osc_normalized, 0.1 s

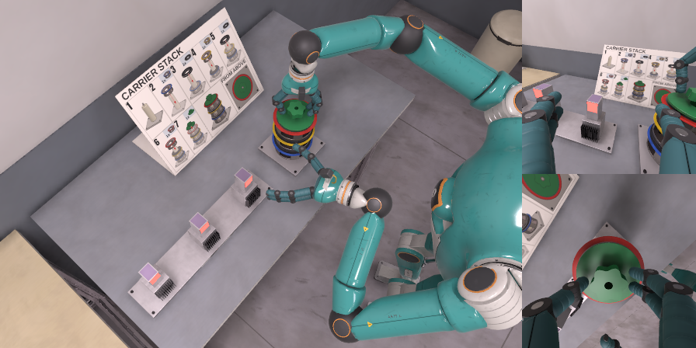R 588 -105 200, 1 -1 -100, -91 -41 0, 56, tips 0 -37 145, 12 36 146, -12 36 146. L 556 80 193, 98 -11 -18, -11 -99 4, 126, tips 0 75 145, 12 -74 146, -12 -74 147. Base. Camera 442 560 1130, 16 -43 -89, -94 -35 0

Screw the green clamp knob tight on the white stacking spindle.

[0.000, 0.000, 0.000, 0.000, 0.000, 0.000, 0.10, 0.000, 0.000, 0.000, 0.000, 0.000, 0.000, 0.000, 0.000, 0.000, 0.000, 0.000, 0.000, 0.000, 0.000, 0.000, -1.00, 0.000, 0.000, 0.000, 0.000, 0.000, 0.000, 0.000, 0.000, 0.000, 0.000, 0.000, 0.000]
